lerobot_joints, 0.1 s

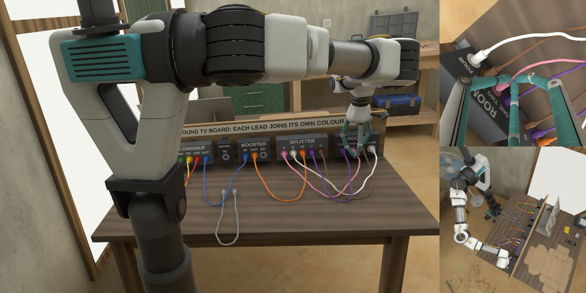R joints 71 51 -89 68 82 -64 -108, 664 -474 63, 14 2 -99, -59 80 -7, 3, tips 0 -10 198, 7 6 200, -1 5 198. Torso joints 485. Base. Camera -498 -338 616, 87 29 -40, 27 -96 -11
{"j1.pos": 70.6, "j2.pos": 51.4, "j3.pos": -89.4, "j4.pos": 68.5, "j5.pos": 81.7, "j6.pos": -64.2, "j7.pos": -108.0, "grip.pos": 2, "thumb_x.pos": 0.0, "thumb_y.pos": -10.2, "thumb_z.pos": 198.4, "index_x.pos": 6.7, "index_y.pos": 6.0, "index_z.pos": 200.5, "middle_x.pos": -1.3, "middle_y.pos": 4.8, "middle_z.pos": 198.2, "t1.pos": 485.4, "forward.pos": 0.0, "left.pos": 0.0, "turn_left.pos": 0.0}

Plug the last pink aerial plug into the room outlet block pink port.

{"j1.pos": 70.7, "j2.pos": 51.1, "j3.pos": -89.2, "j4.pos": 68.3, "j5.pos": 81.8, "j6.pos": -64.1, "j7.pos": -108.4, "grip.pos": 7, "thumb_x.pos": 0.0, "thumb_y.pos": 4.0, "thumb_z.pos": 193.8, "index_x.pos": -15.2, "index_y.pos": -9.1, "index_z.pos": 189.6, "middle_x.pos": 13.8, "middle_y.pos": -7.7, "middle_z.pos": 190.2, "t1.pos": 485.3, "forward.pos": 0.0, "left.pos": 0.0, "turn_left.pos": 0.0}
